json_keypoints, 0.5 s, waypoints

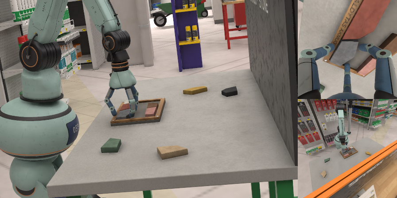R 296 -142 32, 0 0 -100, 100 3 0, 70, tips 0 -45 146, 37 21 146, -37 21 146. Base. Camera 621 -1813 485, -14 96 -24, 99 11 -13
{"arm": {"points": [295.6, -141.9, 152.1, 251.0, -143.2, 31.9, 341.1, -140.5, 32.3], "thumb": [0.0, -44.7, 146.5], "index": [36.6, 21.0, 146.3], "middle": [-36.7, 20.8, 146.4]}, "base": [0.0, 0.0, 0.000]}

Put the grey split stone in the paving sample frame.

{"arm": {"points": [295.0, -142.3, 167.7, 258.7, -144.1, 47.4, 332.8, -139.9, 47.9], "thumb": [0.0, -36.1, 146.1], "index": [26.6, 15.0, 146.3], "middle": [-26.8, 14.8, 146.4]}}
